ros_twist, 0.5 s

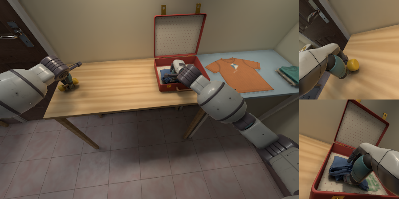R 786 -216 52, 36 8 -93, 91 -24 33, 49, tips 22 23 153, 30 92 154, 6 93 154. L 784 429 22, 1 2 -100, -72 -69 -2, 0, tips 17 -53 151, 31 -59 154, 6 -63 152. Base. Head -6 54. Camera 210 -8 599, 59 -6 -81, -10 -99 0

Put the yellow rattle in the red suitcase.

right_twist: {linear: {x: -0.008, y: 0.003, z: 0.011}, angular: {x: 0.00, y: 0.00, z: 0.00}}
right_gripper: {position: 0.049}
right_thumb: {thumb_x: 0.000, thumb_y: 0.000, thumb_z: 0.000}
right_index: {index_x: 0.000, index_y: 0.000, index_z: 0.000}
right_middle: {middle_x: 0.000, middle_y: 0.000, middle_z: 0.000}
left_twist: {linear: {x: 0.000, y: 0.000, z: 0.000}, angular: {x: 0.00, y: 0.00, z: 0.00}}
left_gripper: {position: 0.000}
left_thumb: {thumb_x: 0.000, thumb_y: 0.000, thumb_z: 0.000}
left_index: {index_x: 0.000, index_y: 0.000, index_z: 0.000}
left_middle: {middle_x: 0.000, middle_y: 0.000, middle_z: 0.000}
cmd_vel: {linear: {x: 0.000, y: 0.000}, angular: {z: 0.000}}
head: {pan: 0.00, tilt: 0.00}
